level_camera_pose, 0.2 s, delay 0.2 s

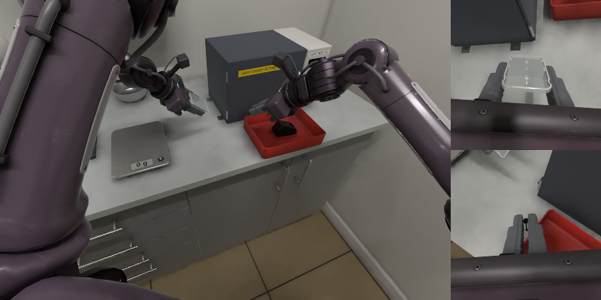R 86 341 490, -57 67 48, 51 -16 84, 6. L -86 361 544, 54 71 45, 34 31 -89, 45. Camera 481, 0 72 70, 100 0 0
R521585372443567548551484584006 L478590386554571545534531411045

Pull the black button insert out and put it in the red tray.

R528592376458575551572493569000 L466592393543569558560526424036
